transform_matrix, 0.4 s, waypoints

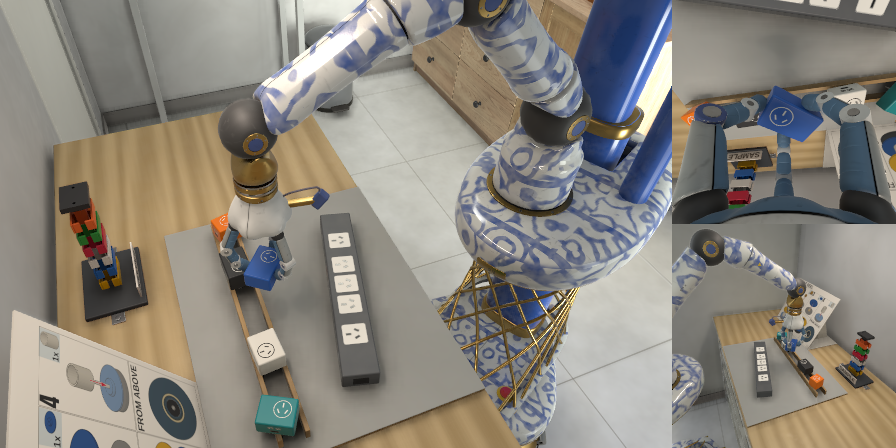R 546 -198 129, 0 0 -100, 89 45 0, 46, tips 0 -30 146, 27 16 146, -28 16 146. Base. Camera 870 264 768, -51 -49 -71, -69 72 0
matrix: -0.452 0.892 -0.003 0.546 0.892 0.452 -0.001 -0.198 0.001 -0.003 -1.000 0.129; gripper: 0.046; thumb: 0.000 -0.030 0.146; index: 0.027 0.016 0.146; middle: -0.028 0.016 0.146
base: 0.000 0.000 0.000

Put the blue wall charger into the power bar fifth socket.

matrix: 0.206 0.979 -0.002 0.503 0.979 -0.206 0.003 -0.199 0.002 -0.002 -1.000 0.129; gripper: 0.032; thumb: 0.000 -0.021 0.143; index: 0.014 0.009 0.141; middle: -0.015 0.010 0.141
